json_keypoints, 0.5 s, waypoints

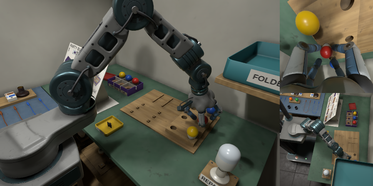R 649 -232 79, 36 -12 -92, 85 46 27, 51, tips 0 -35 158, 35 0 158, 0 35 157, -35 0 157. Base. Camera 40 -422 533, 63 59 -51, 70 -72 3
{"arm": {"points": [605.5, -217.6, 190.1, 618.9, -248.6, 69.6, 679.4, -216.1, 89.0], "thumb": [0.0, -35.2, 157.5], "index": [35.0, 0.0, 157.6], "middle": [0.0, 35.2, 157.1], "ring": [-35.0, 0.0, 157.2]}, "base": [0.0, 0.0, 0.000]}

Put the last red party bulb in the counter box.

{"arm": {"points": [605.1, -217.3, 182.1, 622.7, -246.9, 62.9, 676.0, -217.6, 80.3], "thumb": [0.0, -30.2, 157.5], "index": [30.2, 0.0, 157.6], "middle": [0.0, 31.3, 157.1], "ring": [-31.2, 0.0, 157.2]}, "base": [0.1, 0.0, 0.000]}
